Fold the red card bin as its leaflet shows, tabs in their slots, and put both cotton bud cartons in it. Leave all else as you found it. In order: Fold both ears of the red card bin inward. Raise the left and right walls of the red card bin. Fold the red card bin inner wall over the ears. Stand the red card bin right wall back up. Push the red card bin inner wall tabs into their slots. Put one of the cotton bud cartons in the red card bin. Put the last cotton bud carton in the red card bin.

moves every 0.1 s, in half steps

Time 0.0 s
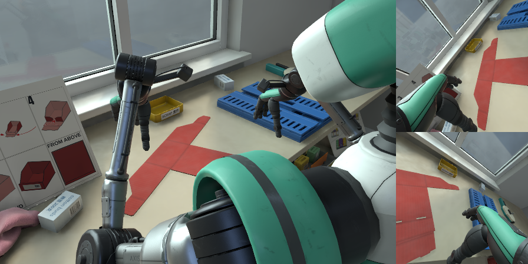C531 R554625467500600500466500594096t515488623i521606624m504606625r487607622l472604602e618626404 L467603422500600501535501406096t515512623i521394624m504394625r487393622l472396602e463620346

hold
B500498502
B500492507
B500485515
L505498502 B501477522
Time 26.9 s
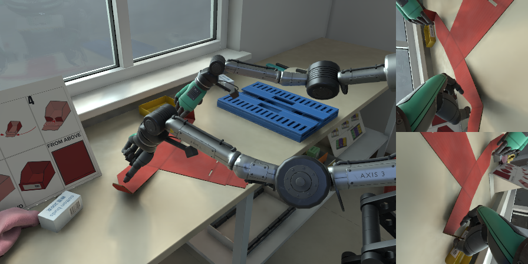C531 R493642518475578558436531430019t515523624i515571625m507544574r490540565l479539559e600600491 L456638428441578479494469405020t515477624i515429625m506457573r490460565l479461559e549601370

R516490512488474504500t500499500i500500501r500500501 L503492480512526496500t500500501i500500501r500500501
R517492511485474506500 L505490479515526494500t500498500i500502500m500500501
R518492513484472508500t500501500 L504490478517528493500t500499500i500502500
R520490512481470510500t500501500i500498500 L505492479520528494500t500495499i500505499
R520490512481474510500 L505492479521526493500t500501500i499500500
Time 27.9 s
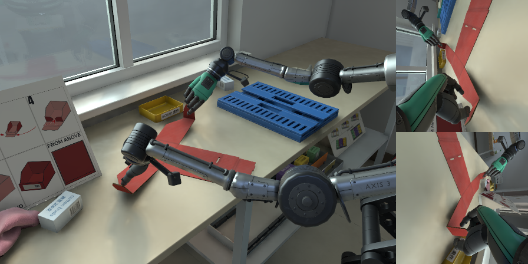C531 R499639521452582530461510409018t515524624i515570626m507544574r490540566l478539559e604601498 L457636423445582515461490408018t515476624i515430625m506457574r490460566l478461559e548601363

hold
hold
hold
L501500497
hold
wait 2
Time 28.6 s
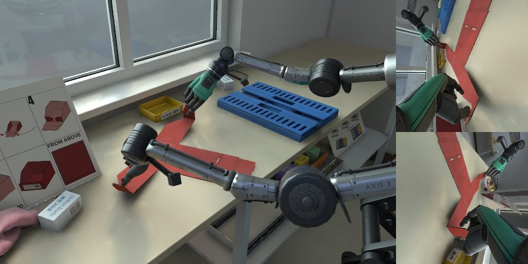C531 R499639521452583530461510409018t515524624i515570626m507544574r490540566l478539559e604601497 L457636422445582515461490408018t515476624i515430625m506457574r490460566l478461559e548602363

R493502499503498505500t500502500i500497500 L518500491501500506500t500503500i500498500
R484506500505498509500t500507499i500492498m500500499r500500499l500500499 L536500483505502513500t500504500i500496500
R483506498505498509500t500501500i500497500m500500501r500499500l500499500 L540502481507502517500t500505500i500495500
R486500499502498508500t501508498i501492498m500500499r500500499l501500499 L533500485506500515500i500497500
R493502499t500500501i500501501m499500501r500500501l501500501 L521500493504500512500t500505500i500495500
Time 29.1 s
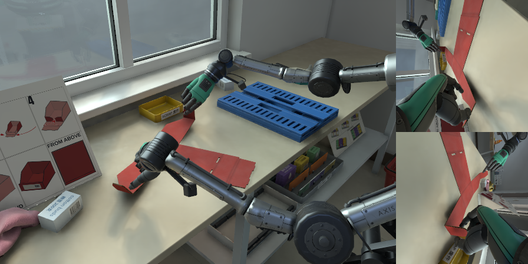C531 R495640520447579531462510408011t515528624i516564625m507544574r490540566l478539559e603600496 L464636419437575518462489408025t515481624i515425625m506457574r490460566l478461559e554615352

Rt500504499i500497499m499500500r500501500 L508500498502498508500t500503500i500497500
Rt500510497i501490497m500500498r500501498l500500499 L500502500499496507500t500506500i500495500
Rt499502500i499499500m500500501r500500501l500500501 L500504500499494507500t500503500i500498500
R500498500t500503500i500498500m501500500r500499500l500500499 L500504500499492507500t500506500i500494500
Rt501508498i501493498m500500498r500500498l500500498 L497504499499488507500t500502500i499498500
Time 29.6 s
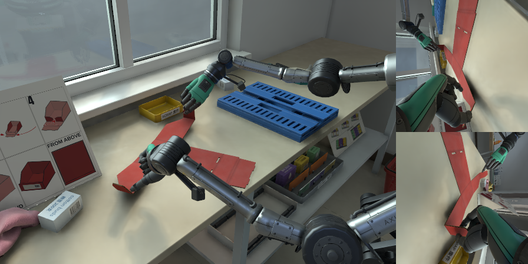C531 R495640521446579531462510408002t515534623i516558624m506543573r490540566l479539559e603600496 L465636419431571516466487407033t515486624i515420625m506457574r490460566l478461559e557619349

Rt502519494i503482493r500500497 L496506500501486506500t500506500i499494500
Rt502517494m500500497r500500497l501500497 L496506502501486506500t500502500i500499500
Rt502517493i503484493m500500497r500500497 L496508502499486507500t500507500i500493500
Rt502517492i503483492m500500497l501501498 L496508500498486505500t500502500i500499500e506506494
Rt502519492i504481491m500500497r500500497l500501498 L496506500500486504500t500506500i500494500
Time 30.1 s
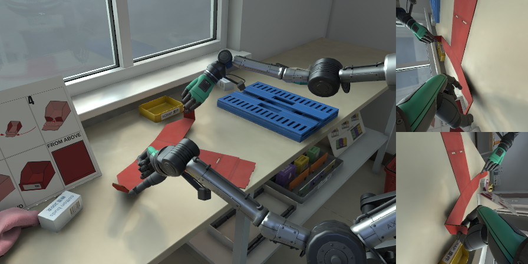C531 R495640521446579531462510408000t516541622i517553623m507544569r490540561l479540555e603600496 L464638419425566505480486403044t515494624i515412625m506457574r490460566l478461559e559622348

Rm500500497r500500497l500500498 L494506501500486504500t500502500i500498500
Rt502519492i503480491m500500497l500500498 L494508501500488504500t500507500i500493500
Rt503520491i504480490m500500497r500501497l500501498 L491506500500490504500t500502500i500498500
L491506500499492503500t500507500i500494500
Rt503521491i504479490m500501498l500501499 L491504500501492502500t500502500i500498500
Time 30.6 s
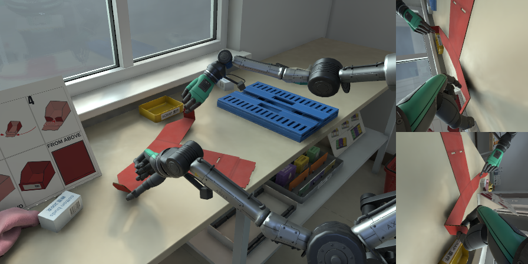C531 R495640521446579531462510408000t516541622i517553623m507544564r490541557l479541552e603600496 L461640419423564497491485402053t515500624i515407625m506457574r490460566l478461559e560623349

Rr499501499l500501499 L489504501t500507500i500494500
L485504501
L474502507
Ri504479489r500502499 L465502514
L458502520
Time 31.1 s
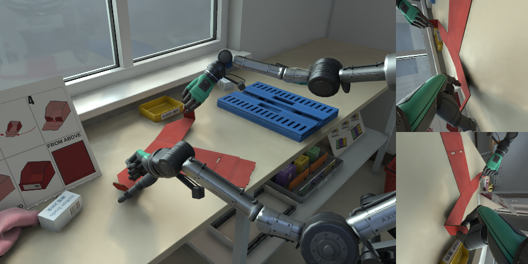C531 R495640521446579531462510408000t516541622i517552624m507545563r490542556l478542551e603600496 L455641420423564496493486401063t515507624i514401625m506457574r490460566l478461559e557620354

L458502520
L474500514
hold
hold
L501498497
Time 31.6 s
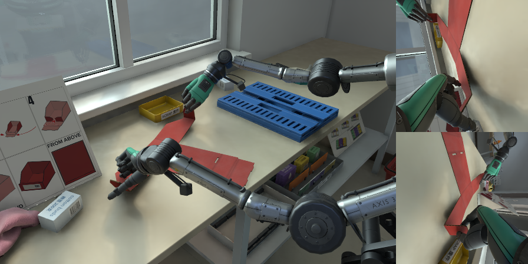C531 R495640521446579531462510408000t516541622i517552624m507545563r490543556l478542551e603600496 L449642423423564496493486401063t515507624i514401625m506457574r490460566l478461559e554615360

hold
hold
L497514506502500495500i500499500
L493526513503500489500
L493526513504502491500
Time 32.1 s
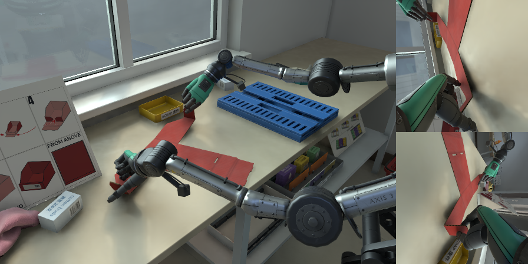C531 R495640521446579531462510408000t516541622i517552624m507545563r490543556l478542551e603600496 L448645424425567497493487401064t515507624i514400625m506457574r490460566l478461559e553613362

L495520512t500498500i500502500
L497510511497500499500t500493501i501504501r500500499
L499502512495498503500t500486502i501511502m500500497r500500497l501500498
L503498510489496508500t500482502i501516503
L506496511482496512500m500500497r500500497l501500497
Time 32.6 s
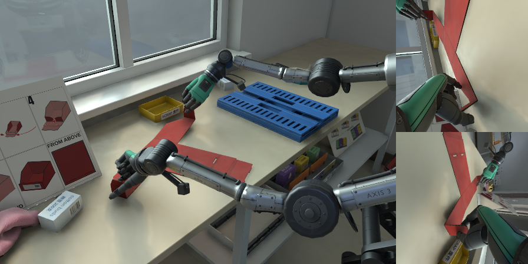C531 R495640521446579531462510408000t516541622i517552624m507545563r490543556l478542551e603600496 L448647427424565493494483402043t515492626i514412628m506457571r490460564l479461558e553611365

L506496511480494513500t500489500i501512501m500500497r500500497
L506496511481494515500m500500497l501500498
L506498511479494516500t500495499m500500497r500500497l500500498
L507498512481494515500t500495499i501503499m500500497l500500498
L507498512483492511500t500494498i501505498m500500497r500499497l500500498
